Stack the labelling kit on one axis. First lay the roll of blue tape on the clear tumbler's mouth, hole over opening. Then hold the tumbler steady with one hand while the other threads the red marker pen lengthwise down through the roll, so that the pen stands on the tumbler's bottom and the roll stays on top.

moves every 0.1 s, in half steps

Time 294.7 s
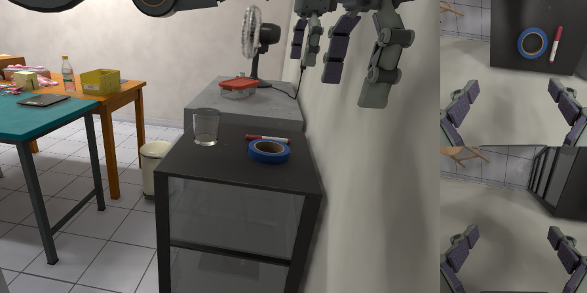C524 R539516330500600500503500600106e463486318 L546516403500600500503500600106e469487405

R496498498 L496498498
L497500500501502499500
L496502501501506499500
L496510504506514497500
L495518507509522498500
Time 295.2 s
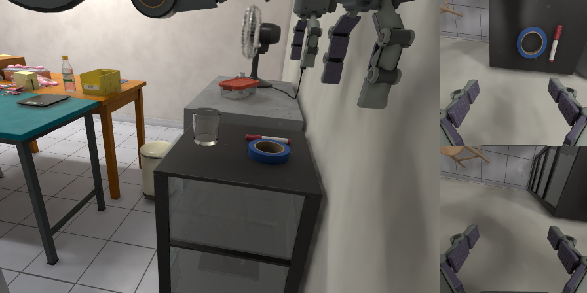C524 R539516330500600500503500600106e463486318 L546517403500600501506499600106e469488405

L494526511513532496500
L492532512516540496460
L491536514519544497460
L489538515520546498460
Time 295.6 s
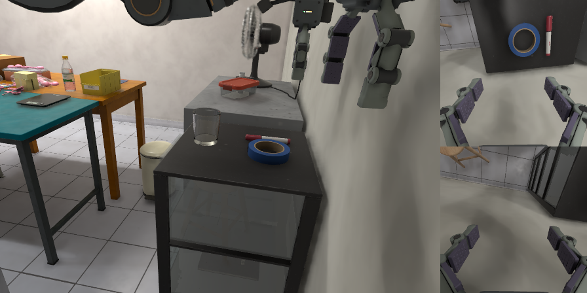C524 R539516330500600500503500600106e463486318 L545523405503600509527491596091e466492404

L489536515520546501460
L488534516518546502500
L485534516518546502500
L485532516520544504500
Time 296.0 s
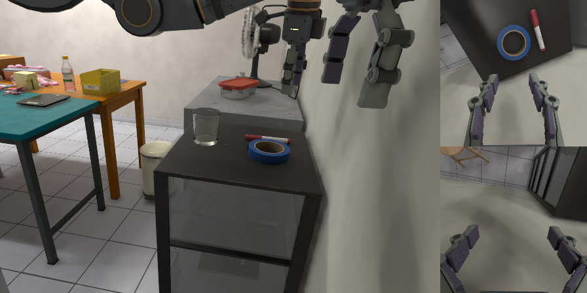C524 R539516330500600500503500600106e463486318 L544529408506598518552481584051e462497402

L482532516518544505500
L484532515518544508500
L482532513518546508500
L482530513518546508500
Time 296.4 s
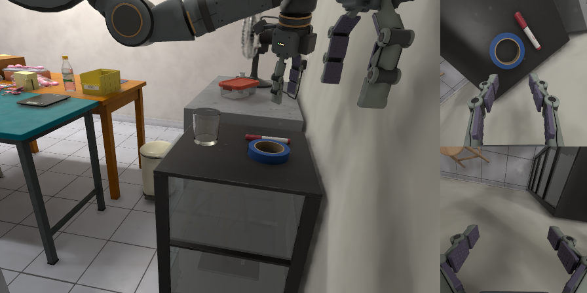C524 R539516330500600500503500600106e463486318 L542535411509596526572476565051e458502401

L481530515518546508500
L481528518518544508500
L481530518519544509500
L482530516519544509500
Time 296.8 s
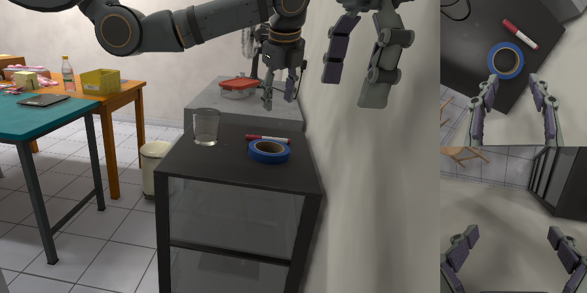C524 R539516330500600500503500600106e463486318 L539540414512593534588474541051e453507399

L481532515519546509500
L481530515518546508500
L481530515518546508500
L482530516518544508500
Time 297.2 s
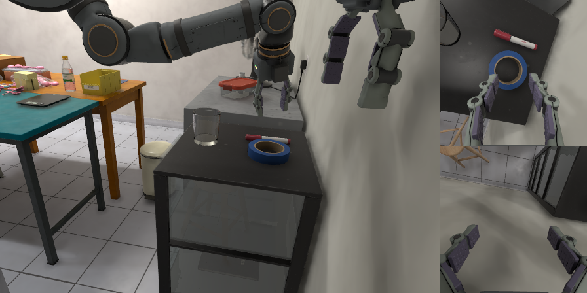C524 R539516330500600500503500600106e463486318 L536546416517590540596476513051e446511399

L482530516519544509500
L482532516519544509500
L484532515519544509500
L482532516519544509500
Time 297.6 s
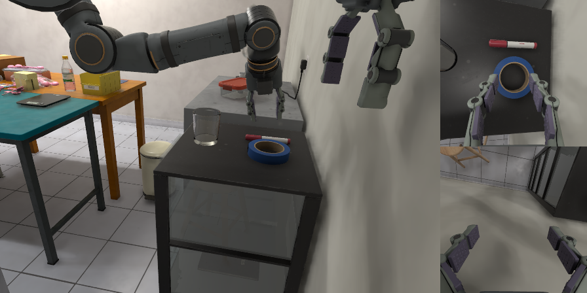C524 R539516330500600500503500600106e463486318 L534551419523587544597482485051e440516399

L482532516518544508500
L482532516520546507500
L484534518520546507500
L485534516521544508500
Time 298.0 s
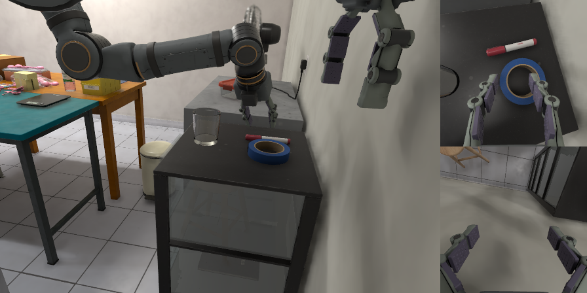C524 R539516330500600500503500600106e463486318 L531557422531583546590489458051e432520400

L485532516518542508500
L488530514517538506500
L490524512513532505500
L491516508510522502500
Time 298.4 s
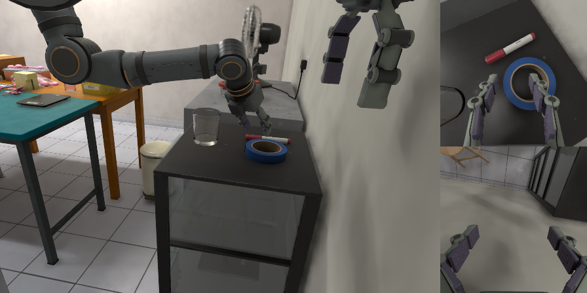C524 R539516330500600500503500600106e463486318 L530563425539580546578498438051e426522402

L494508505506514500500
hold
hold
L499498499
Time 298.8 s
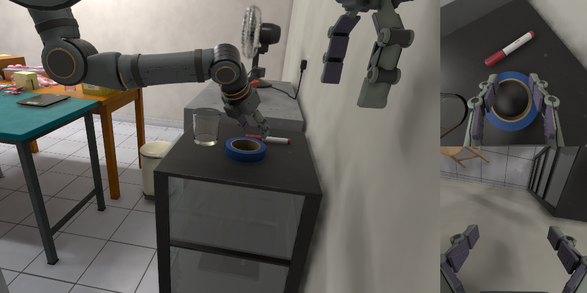C524 R539516330500600500503500600106e463486318 L529564426541579546574500433051e424523403

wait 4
L496496498
hold
L496496498
hold
hold
L497490494500504500500
L496482490500508500500
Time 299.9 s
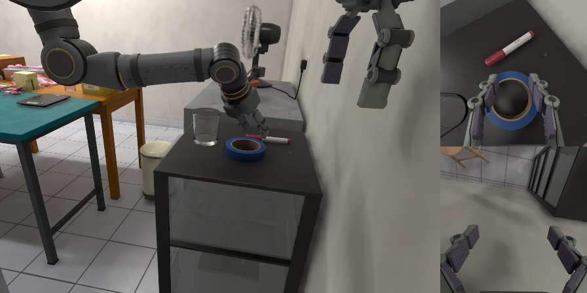C524 R539516330500600500503500600106e463486318 L529564425542579545574500432051e424523402

L497472481500516500500
L497468473499526501500
L496472463497536500500
L495480459497542500500
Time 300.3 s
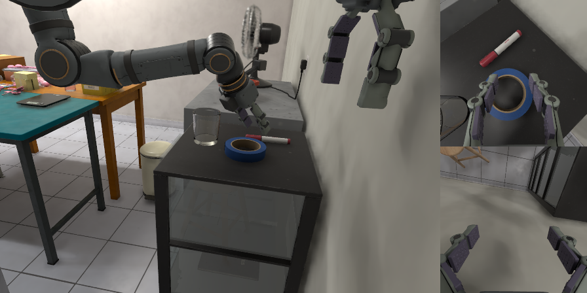C524 R539516330500600500503500600106e463486318 L529559420548579538562500422051e421523402

L492496456497544500500
L491512454497546500500
L486540455500544500500
L486562461501540499500
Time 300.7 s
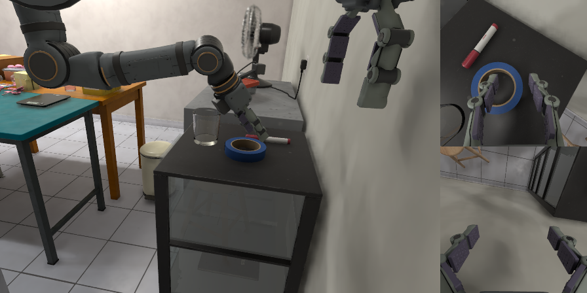C524 R539516330500600500503500600106e463486318 L527562413556580524540499408051e415525402

L486572472504528499500
L489566485
L495550494
L496534498
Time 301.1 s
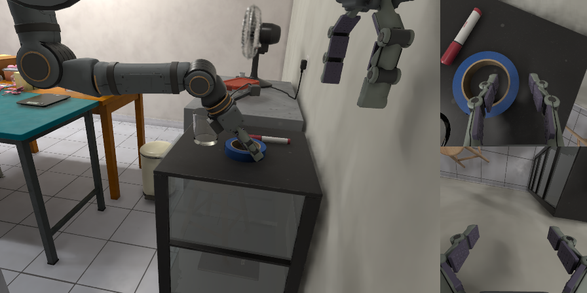C524 R539516330500600500503500600106e463486318 L526573410558579520531500405051e411525402

L497518500
hold
hold
L497498500500500500460
L497498500500500500460
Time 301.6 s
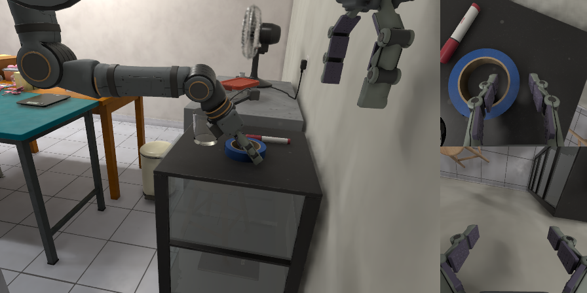C524 R539516330500600500503500600106e463486318 L526575411558579519531500405051e411525402

L497498500500500500460
hold
L499498499500500500460
L499498499500500500468
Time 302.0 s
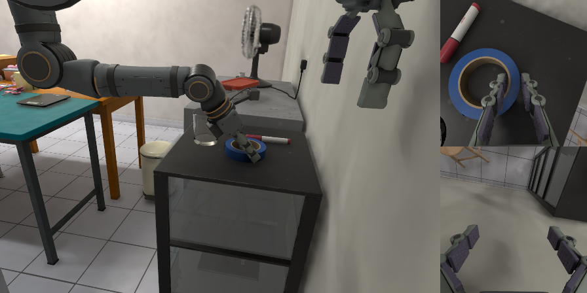C524 R539516330500600500503500600106e463486318 L526575411558579519531500405020e411525402

hold
hold
hold
hold
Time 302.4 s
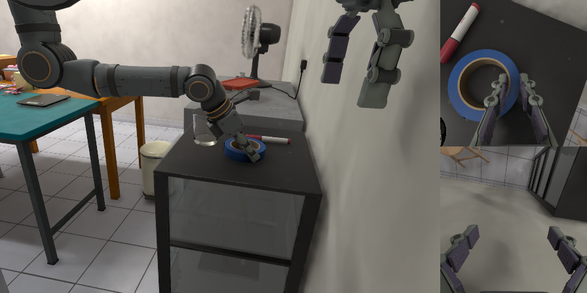C524 R539516330500600500503500600106e463486318 L526575411558579519531500405019e411525402

L497490500
L499478499
L507456499499502499500
L514434501499504499500
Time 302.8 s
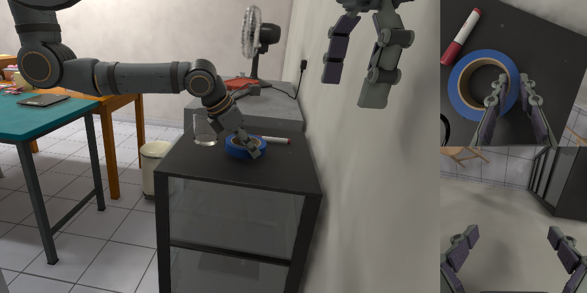C524 R539516330500600500503500600106e463486318 L526571410558579519531500405019e411525402

L517408504
L512390508501504499500
L499380514503502500500
L479382522504498502500
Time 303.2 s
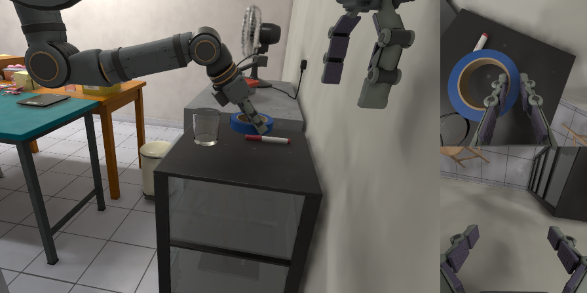C524 R539516330500600500503500600106e463486318 L528554412559579518529500404019e414525404

L450396532503492500500
L426418540500486500500
L404450549500482500500
L396478555501478501500
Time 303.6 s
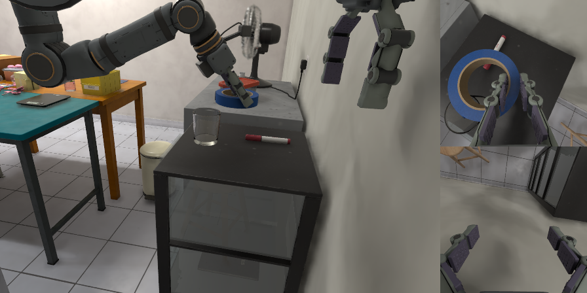C524 R539516330500600500503500600106e463486318 L516541419558579522536500407019e409526409

L403502551501478501500
L416518544501480501500
L440522533500484500500
L461520519
